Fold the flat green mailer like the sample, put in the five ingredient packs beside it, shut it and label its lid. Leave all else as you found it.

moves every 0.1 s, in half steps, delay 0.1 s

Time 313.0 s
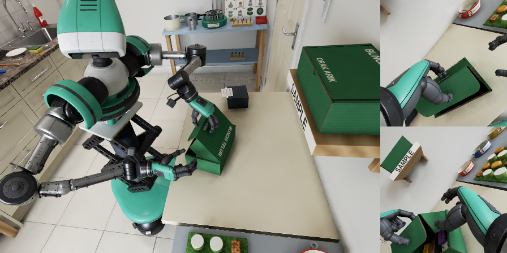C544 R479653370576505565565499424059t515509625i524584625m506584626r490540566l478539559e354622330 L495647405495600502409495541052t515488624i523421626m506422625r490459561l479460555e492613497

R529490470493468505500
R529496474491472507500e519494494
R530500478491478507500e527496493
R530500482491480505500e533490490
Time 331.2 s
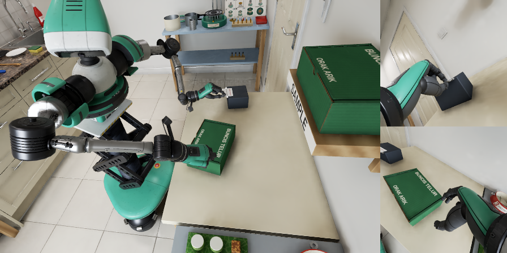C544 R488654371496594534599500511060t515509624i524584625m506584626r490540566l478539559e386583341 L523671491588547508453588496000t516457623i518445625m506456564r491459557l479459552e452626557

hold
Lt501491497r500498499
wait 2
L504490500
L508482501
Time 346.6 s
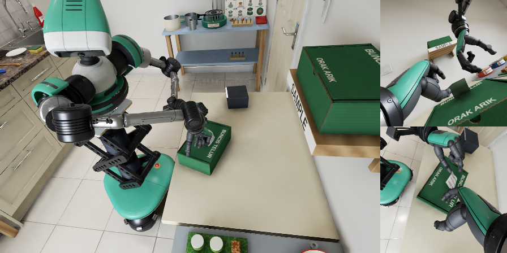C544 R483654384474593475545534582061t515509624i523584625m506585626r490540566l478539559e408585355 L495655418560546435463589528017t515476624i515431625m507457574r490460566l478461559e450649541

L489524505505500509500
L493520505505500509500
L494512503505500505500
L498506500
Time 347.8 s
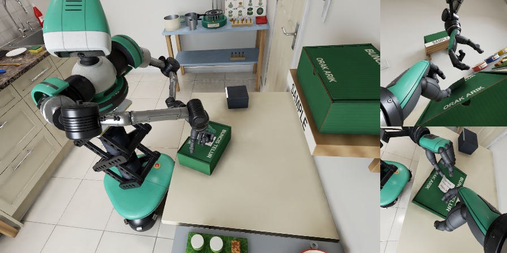C544 R488655389474593475545534582061t515509624i523584625m506585626r490540566l478539559e411586358 L492660419557552437457585531017t515476624i515431625m507457574r490460566l478461559e449649543

R538516550
R532520546 Lt500500499
R523524541
R516528534
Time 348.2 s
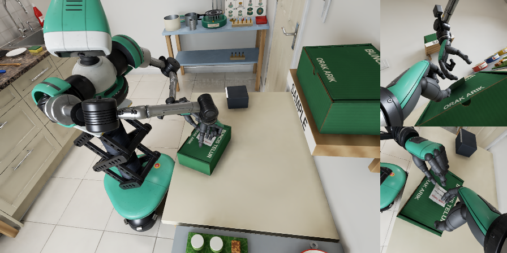C544 R496659400474593475545534582061t515509624i523584625m506585626r490540566l478539559e420590368 L492660419557552437457585531017t515476624i515431625m507457574r490460566l478461559e449649543

R509528521 Lt499500500
R503524510 Lt499500501
R500518502
R500512500
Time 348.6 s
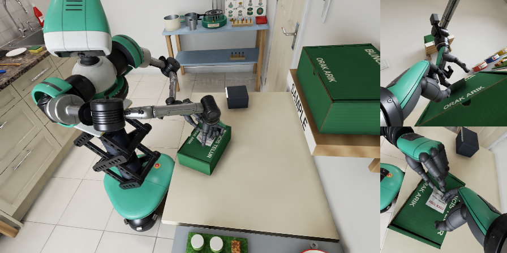C544 R498664404475594476545534583059t515509624i523584625m506582625r490540566l478539559e423594372 L492660419557552437457585531017t515476624i515431625m507457574r490460566l478461559e449649543

R500510498 Lt500499500
R498510496m500504501 L500500500
hold
Ri501502501m500506502
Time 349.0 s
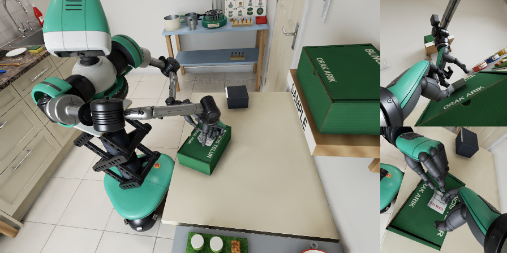C544 R498664404475594476545533583058t515509625i523583625m506581624r490540566l478539559e423594372 L492660419557552437457585531017t515476625i515431625m507457574r490460566l478461559e449649543

Ri501503501
Rm500507502 Lt500499500
R498508496
R497496494m499507502
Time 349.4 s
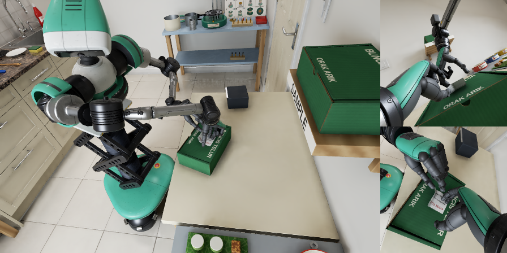C544 R498664404475594476546533583059t515509625i524583626m507582625r490540566l478539559e423594372 L492660419557552437457585531017t515476625i515431625m507457574r490460566l478461559e449649543

R493484489m499507502
R485484476i500500499m500506501
R479494464m500500499
R482508472i499499500m500496499
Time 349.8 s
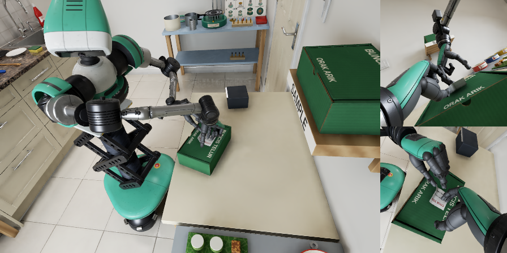C544 R495662399475594476545534583063t515509625i524585625m506589626r490540566l478539559e420592368 L492660419557552437457585531016t515475625i515431625m507457574r490460566l478461559e449649543

R492516485m500496499 Lt501500499
R498516496
R500512498
hold
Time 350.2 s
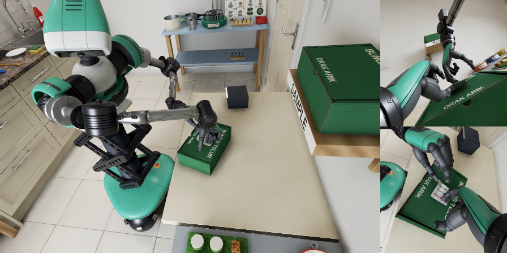C544 R494664398475594476545533583059t515509624i523584626m506583624r490540566l478539559e419592366 L492660419557552437457585531017t516476624i515431625m507457574r490460566l478461559e449649543

hold
Lt499500500
Ri501501499m500503501 Lt499500501
hold
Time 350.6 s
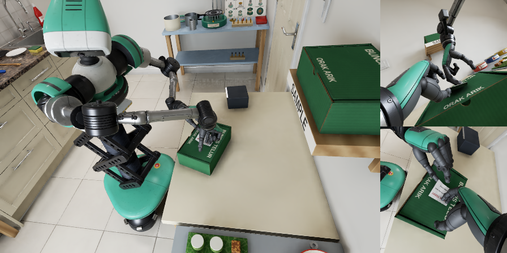C544 R494664398475594476545533583059t515509624i524584625m506583624r490540566l478539559e419593366 L492660419557552437457585531017t515476624i515431625m507457574r490460566l478461559e449649543

Rm500504502
hold
R498508498i499500501
R498512498m500505502
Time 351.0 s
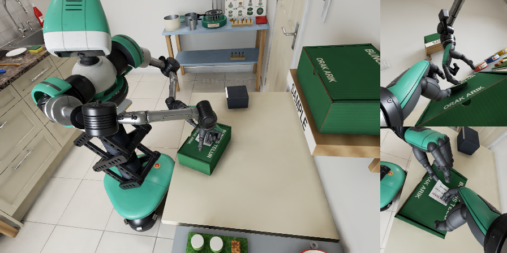C544 R494664398475594476545533583060t515509625i524585625m507582625r490540566l478539559e419593366 L492660419557552437457585531017t515476625i515431625m507457574r490460566l478461559e449649543

R498514496 L502500500500500504500
R498514496m500506502 L500500504503500510500
Rm500507502 L499500508508500513500
L500500512510500515500e514474512
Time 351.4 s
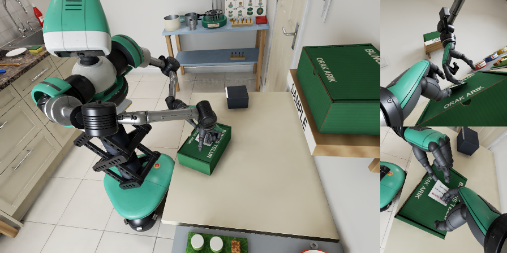C544 R495664398476594477546532583059t515509625i524584626m507582625r490540566l478539559e419593366 L492661420554557438453581533018t516476625i515431625m507457574r490460566l478461559e450647544

Rm499508502 L500498512510500515500t498499499
Rm499509502 L499498510
hold
Ri500500499m500510502
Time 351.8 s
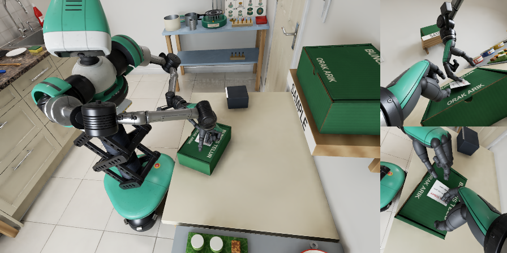C544 R494664398476594476546532583059t515509625i523584626m506582625r490540566l478539559e419593366 L491661422550563440448577537017t515475624i515431625m507457574r490460566l478461559e451644545

hold
Rm500511502
hold
Ri500500501m499512502 L504502498
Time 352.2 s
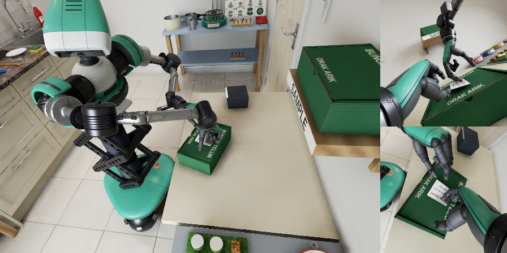C544 R494664398476594476546532583059t515509625i523584625m506582625r490540566l478539559e419593366 L491661422550563440448577537017t515475624i515431625m507457574r490460566l478461559e451644545

L505502495
Rm499512502
Rm499513502
hold
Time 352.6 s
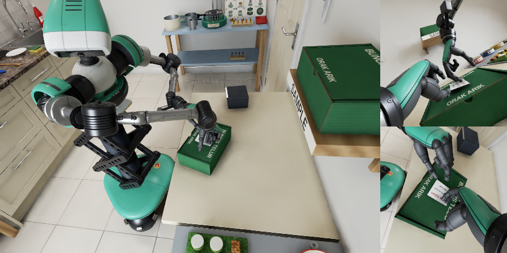C544 R494664398476594476546532583059t515509625i523584626m506583625r490540566l478539559e419593366 L491661421550563440448577537017t515475624i515431625m507457574r490460566l478461559e452644545

hold
Rm499514502
hold
hold
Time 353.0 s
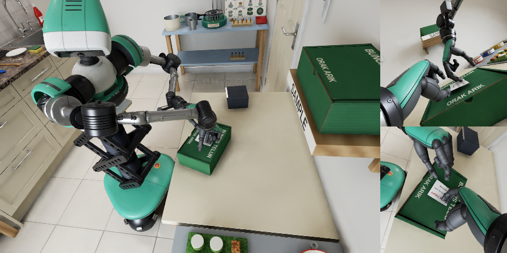C544 R494664398476594476546533583060t515509625i523584626m506583625r490540566l478539559e419593366 L491661422550563440448577537017t515475624i515431625m507457574r490460566l478461559e452644545

Rm500514502
Rm500515502 L502498502
L505482522500500502500
R498514498 L509466543502500504500
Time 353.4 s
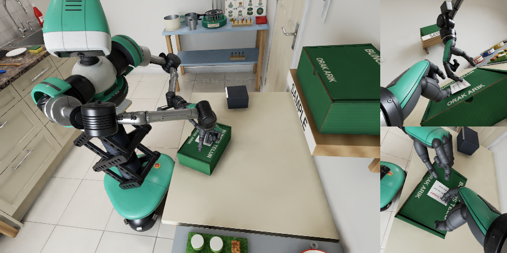C544 R494664397476594476546532583060t515509625i523584626m507583625r490540566l478539559e419593366 L492659423550563440447576537017t515475624i515431625m507457574r490460566l478461559e451643547

R496500500m499515502 L526462563511498509500
R492484503m499515502e496480502 L546466577524496513500
R479482511 L561470585533496518500
R468490518 L568472590535494522500
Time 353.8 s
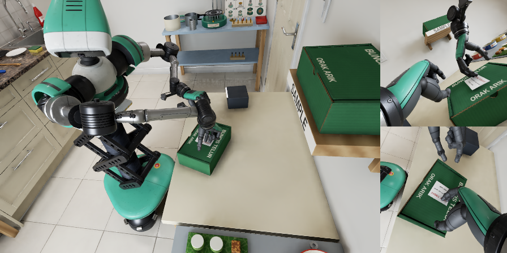C544 R492662398475594476545534583067t515509625i523584626m506597627r490540566l478539559e418589365 L500653439545575452440565547017t515475624i515431625m507457574r490460566l478461559e450626559

R466500518m501491499 L570472592537492524500
R470508516m501487499 L566476589535494524500
R483516508 L541484557522496517500
R494522503m500495499 L515494520
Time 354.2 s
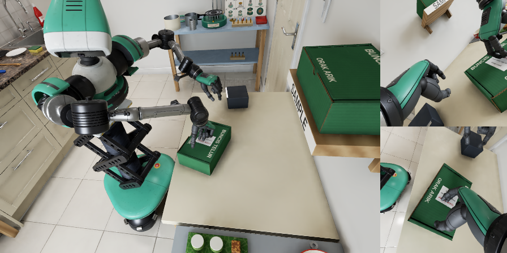C544 R486663401475593475545534582061t515509624i523584626m507586626r490540566l478539559e415587362 L513648457534590472430544556017t515475624i515431625m507457574r490460566l478461559e448613564

R500516500 L500502502502500502500
L500502498
hold
hold
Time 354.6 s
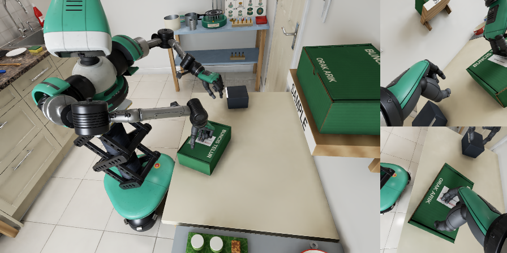C544 R487664402475594476545533583060t515509624i523584626m507583624r490540566l478539559e415588362 L513648457533590473429543556017t515475624i515431625m507457574r490460566l478461559e448613564

Rm499502501
Ri501501500
hold
Ri501501499m499503502
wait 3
R500508496i499500501m500504502 L498502500
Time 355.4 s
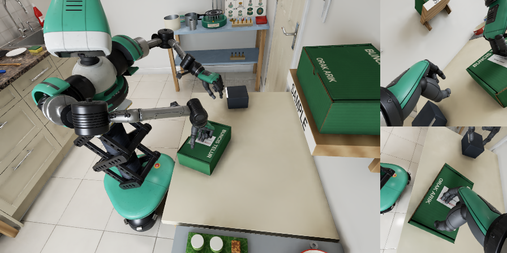C544 R486664402475594476545533583060t515509625i524585625m506583625r490540566l478539559e415588362 L513648457533590473430543556017t515475624i515431625m507457574r490460566l478461559e448613564

hold
Rm499505502 L500500498
hold
hold
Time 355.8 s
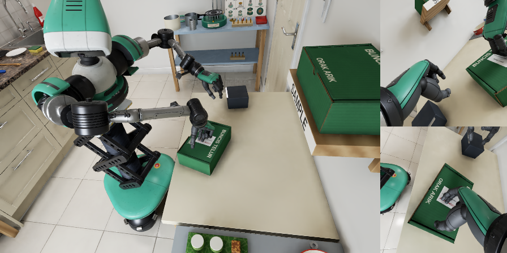C544 R487664402475594476545533583060t515509625i523585626m506583625r490540566l478539559e415588362 L512648457533590473430543557017t515475624i515431625m507457574r490460566l478461559e448613564

R500492498m500506501
R505480505
R515482524
R521494540m500498499
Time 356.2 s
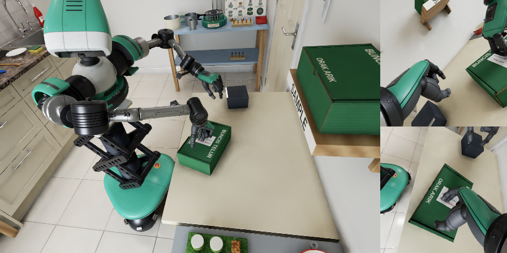C544 R487662402475594476545534583062t515509625i523585626m506588626r490540566l478539559e415587363 L513648457533590473429543557017t515475624i515431625m507457574r490460566l478461559e448614564

R518510534m500496499
R511518521 L500500502
R505518507
R500512500
